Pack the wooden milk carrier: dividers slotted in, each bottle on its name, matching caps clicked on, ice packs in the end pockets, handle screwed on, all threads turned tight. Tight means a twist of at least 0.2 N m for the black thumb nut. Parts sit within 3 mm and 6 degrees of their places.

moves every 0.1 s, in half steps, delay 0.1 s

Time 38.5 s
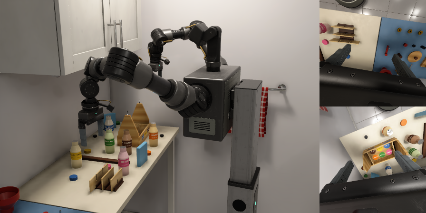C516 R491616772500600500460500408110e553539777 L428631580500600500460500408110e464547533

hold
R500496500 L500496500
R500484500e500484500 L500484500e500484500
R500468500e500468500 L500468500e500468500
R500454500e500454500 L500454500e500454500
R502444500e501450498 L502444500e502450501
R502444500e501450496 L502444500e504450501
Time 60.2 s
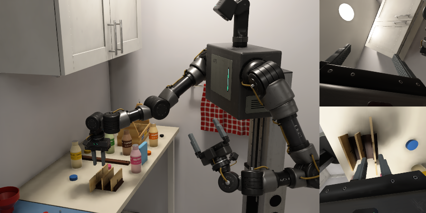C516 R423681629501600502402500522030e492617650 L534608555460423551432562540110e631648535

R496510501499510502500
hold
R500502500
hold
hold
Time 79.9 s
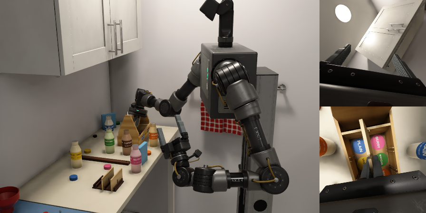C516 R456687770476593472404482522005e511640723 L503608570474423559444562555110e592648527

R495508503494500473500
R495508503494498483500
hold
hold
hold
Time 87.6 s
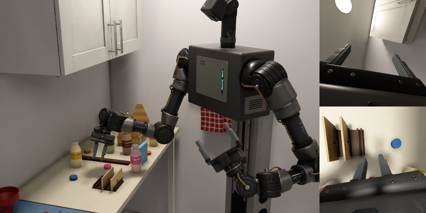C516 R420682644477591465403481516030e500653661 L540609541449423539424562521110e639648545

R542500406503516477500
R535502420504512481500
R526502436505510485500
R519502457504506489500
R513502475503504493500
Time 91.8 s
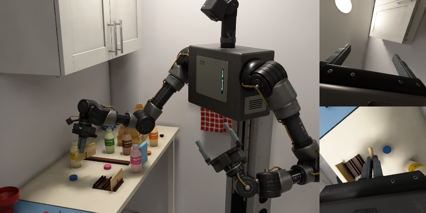C516 R399666635481595476422500563005e474639663 L540609541449423539424562521110e639648545

R440454543500522500500
R454462533500516500500
R469472524500510500500
R481484515500506500500
R491490506
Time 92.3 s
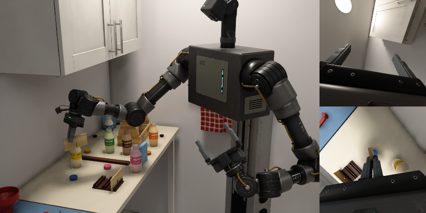C516 R386657644477595479433500574005e464630664 L540609541449423539424562521110e639648545

hold
R500500500
hold
hold
B501500498
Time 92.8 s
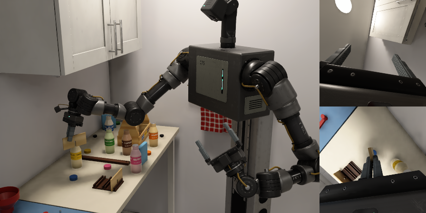C516 R386656644477595479433500574005e463629664 L540609541449423539424562521110e639648545

B502500491
B505500479
R499500502 L498500500 B508500466
B510500456
R497502505 B512499447
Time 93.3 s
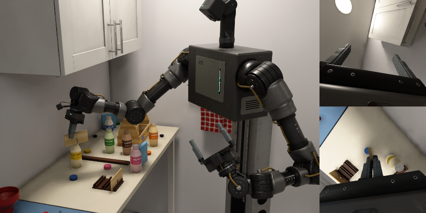C516 R385656656475595481438500579005e463629669 L532609542452423542426561526110e633648542

R501500504500502500500 L497500503 B515499438
B517499431
R500500502 B518499425
B519499419
B520498415
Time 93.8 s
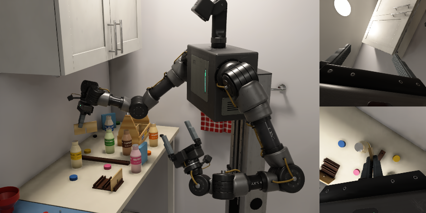C516 R390656698472595487459500591005e468629691 L506609553463423552434562543110e605648529

B520498414
R500500502 B520498414
B519498419
B519498420
B518498425
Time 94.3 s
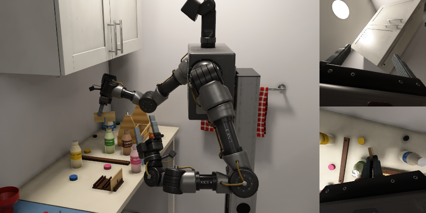C516 R407656743469595495485500599005e482629718 L480609572478423560448562559110e566648522

B516499433
B514499441
R500500498 B512499450
B510499459
R499498496 B507499471
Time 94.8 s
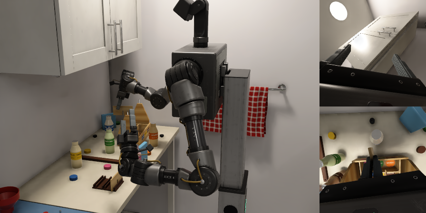C516 R432656779469595503510500600005e498629735 L461609595494423564464562570110e534648525

L501500496 B505500482
R499498496
R499498496
hold
hold
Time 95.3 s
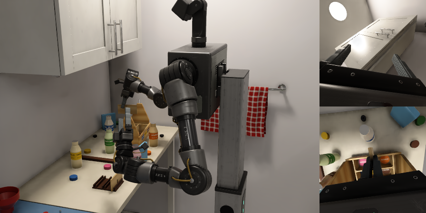C516 R437656784469595504514500599005e502629738 L458609599496423564467562572110e526648527

R500498502500498500500
R500500502
hold
hold
hold
R506510501
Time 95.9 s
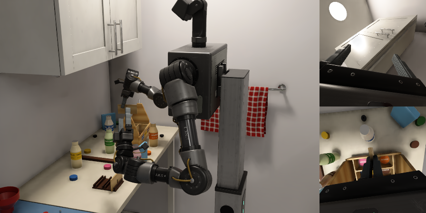C516 R437656784469595504513500599005e502629738 L458609599496423564467562572110e526648527

R515524503500502500500
R530548505500506500500
R543564507500510500500
R553572506500512500500
R550564505502510500500
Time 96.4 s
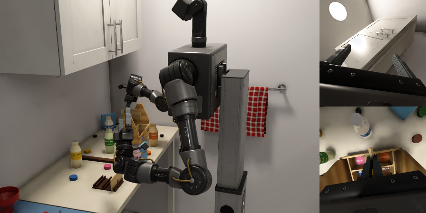C516 R444666785469595505518500598005e505633735 L458609599496423564467562572110e526648527

R536548504501506498500
R521532501500504498500
R508516500
hold
hold
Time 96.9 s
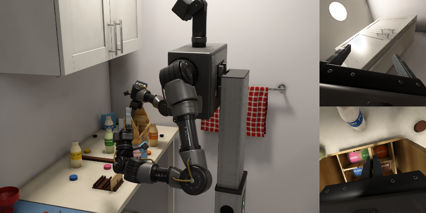C516 R450675785470595507522500598005e509639730 L458609599496423564467562572110e526648527

hold
hold
R498504499513498493500
R497508495524498486500
R496512491527498485500
R498514492526498488500
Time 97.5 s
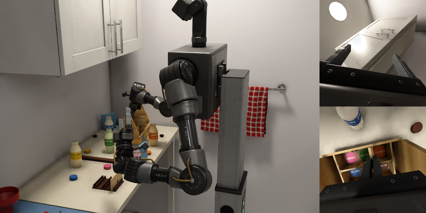C516 R450676785474596514521492597005e511640730 L458609599496423564467562572110e526648527

R499516494
R500514498506500499500
R496510501
R494504501500500502500
R498502500502500508500
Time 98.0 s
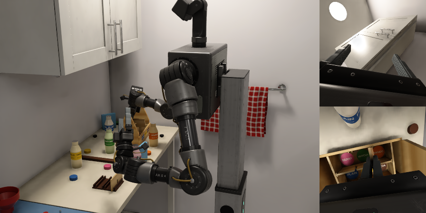C516 R449680784479595525520479596005e512642727 L458609599496423564467562572110e526648527

R503502497503500512500
R505504495
R501502494
R500502500490500502500
R501504506479500505500
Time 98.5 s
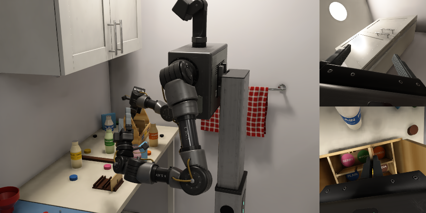C516 R450680783474593526521479596005e512644722 L458609599496423564467562572110e526648527

R503506512469500507500
R503506512471500507500
R502504508482500504500
hold
hold
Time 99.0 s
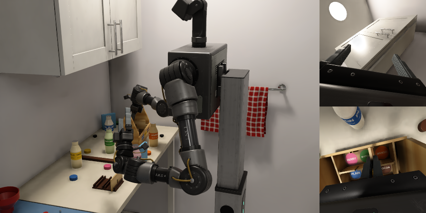C516 R450681785469595507521500598005e507640724 L458609599496423564467562572110e526648527

hold
R500518502
R499534504
R499532502
R498516500
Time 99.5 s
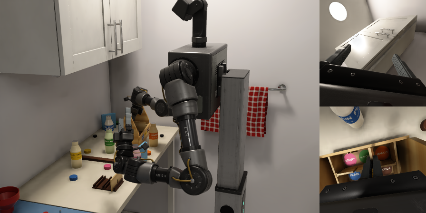C516 R450686786469595507521500598005e505639722 L458609599496423564467562572110e526648527

R501506498
R505504495
R503506497
R500510500
R498524500
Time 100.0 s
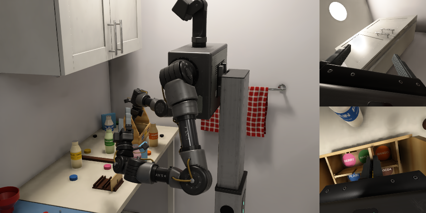C516 R450688785469595507522499598005e504639721 L458609599496423564467562572110e526648527

R498532500
R500530500
R500520502
hold
R500504500
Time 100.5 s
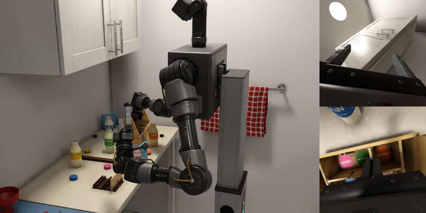C516 R450694786470595507521500598005e502638718 L458609599496423564467562572110e526648527

hold
hold
R502500500498500500519
hold
hold
hold
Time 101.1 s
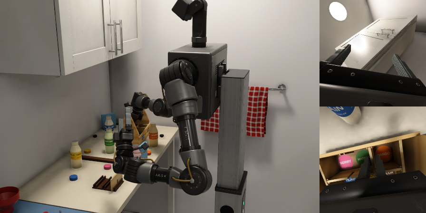C516 R450694786469595507522500598022e502638718 L458609599496423564467562572110e526648527

hold
hold
hold
hold
hold
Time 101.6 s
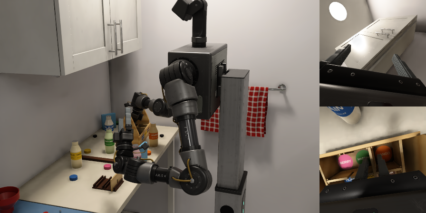C516 R450694786469595507522500598024e502638718 L458609599496423564467562572110e526648527

R500492500
R500480500
R498458499
R492442494500502500500
R470434476501508504500
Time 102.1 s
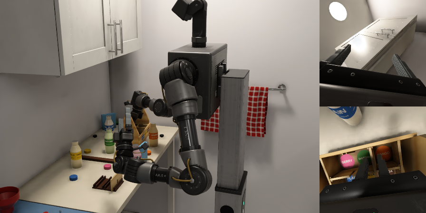C516 R450692786469595507522500598024e503639720 L458609599496423564467562572110e526648527

R449438458501514506500
R444448453501514506500
R452456462501512504500
R469470474
R482480486500504502500
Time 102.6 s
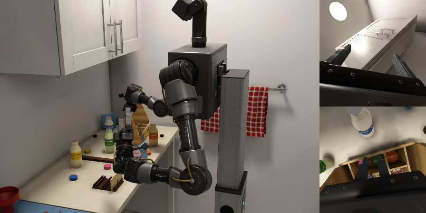C516 R440676777467594511531500595024e502638721 L458609599496423564467562572110e526648527

R493490496
R497496497
R500500498
hold
hold
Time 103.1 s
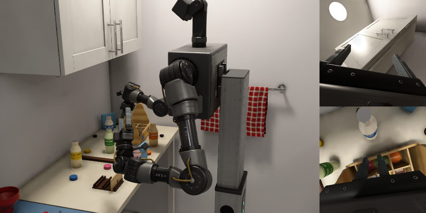C516 R437673775466593512532500595024e501637721 L458609599496423564467562572110e526648527

R500500502
R499498504498498500500
R494496512498496500500e499498504
R490492519500492500500e495494505
R487490525500488500500e491490506
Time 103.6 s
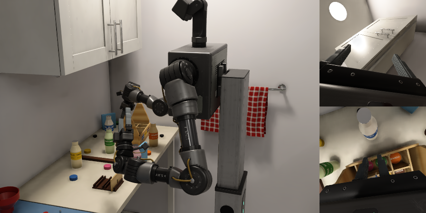C516 R437673776466593511532500595024e501637721 L458609599496423564467562572110e526648527

R482488529499486502500e483482508
R478488530497482505500e479480509
R474486529497480507500e477478507
R469484528498476509500e478476509
R464484523497474513500e478474509
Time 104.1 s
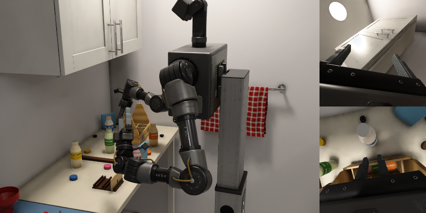C516 R433671782464593505520502598024e497632724 L458609599496423564467562572110e526648527

R458484516497472515500e477472507
R455480508498470519500e477470507
R452476499497470521500e477472507
R451474491497472523500e479474505
R451472483498472525500e481474505
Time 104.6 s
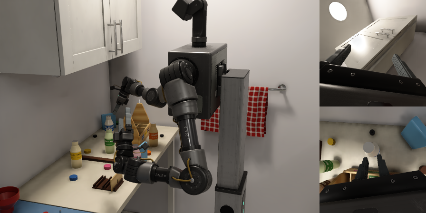C516 R422666786452587492493506600024e491625727 L458609599496423564467562572110e526648527

R452468478500474527500e482474504
R458468479500478525500e484478504
R464470478501480522500e486480503
R471472480501484520500e488484503
R478478485500488516500
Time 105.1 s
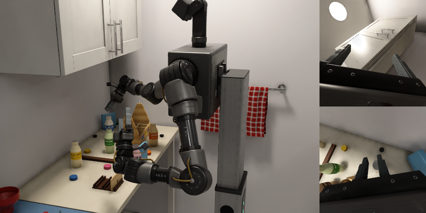C516 R411659781438576479471503596024e487619728 L458609599496423564467562572110e526648527

R486486491500492510500
R492492494
hold
hold
hold
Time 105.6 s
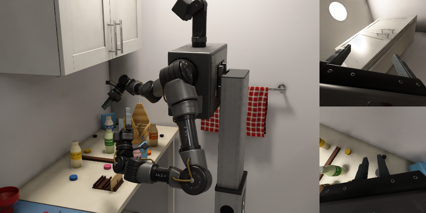C516 R407655779434571476465500594024e486617728 L458609599496423564467562572110e526648527

R484516491501498496500
R467530483504496489506
R457540475505494485500
R460536478505496487500
R474524485504498491500
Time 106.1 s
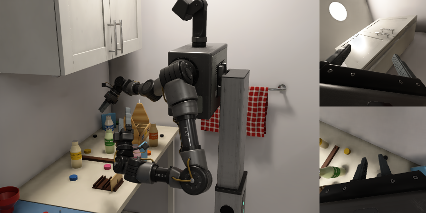C516 R402660776439575475463500593030e486615731 L458609599496423564467562572110e526648527

hold
R500500500500500500500
hold
hold
hold
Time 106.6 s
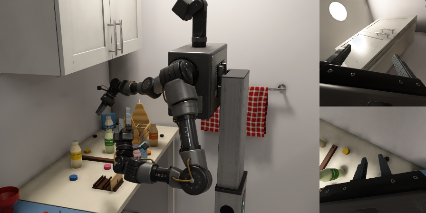C516 R399663774442578476462500592030e486613734 L458609599496423564467562572110e526648527

hold
hold
hold
B499500503
B494500512
B487500526
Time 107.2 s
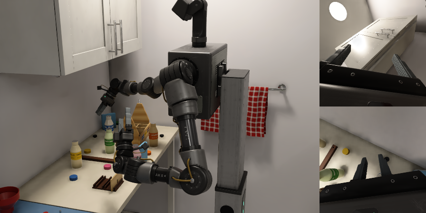C516 R398663774442578476462500592030e486613733 L458609599496423564467562572110e527648527

R501496496 B480499541
R503494493 L506498492 B475499554
R502494491 B470498563
L503500497 B465498571
R500500498 B462497578
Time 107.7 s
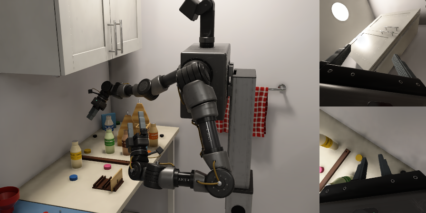C516 R388663747446578468449500586030e480613720 L473609583487423563457562566110e551648521

L504498501 B461497580
R501498498500498500500 L504498499 B461497580
B461497577
B464497573
B468498565
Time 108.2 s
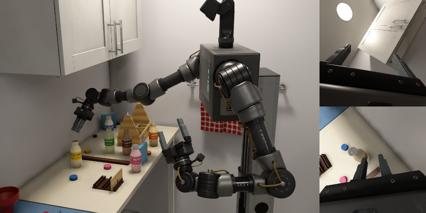C516 R380663692458578454426500568030e476612693 L508609558470423557440562551110e599648521

R501500504 B473498553
B478499542
R497504505 L495500503 B484499532
R497502505500502500500 L495500503 B491499517
R497502503
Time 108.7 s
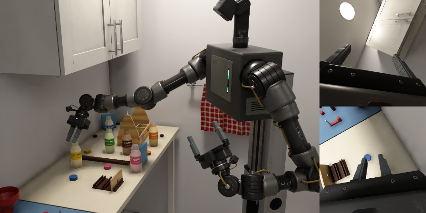C516 R384663656467578447415500553030e478612674 L534609548460423550432562540110e631648528

R497504503
hold
R500500502
hold
hold
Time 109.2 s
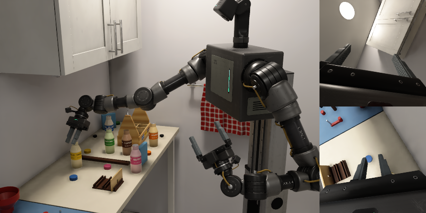C516 R384664655467578447415501553030e479613673 L534609548460424550432562539110e632648529

hold
hold
hold
hold
R504506489502500500500
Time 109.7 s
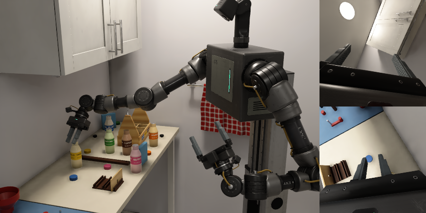C516 R384663655467578447415500553030e479613673 L535609548460423550431562539110e632648529

R506516474505498497500
R515532447511494493500
R523542429516492490500
R540552415522490489500
R553550418526490488500
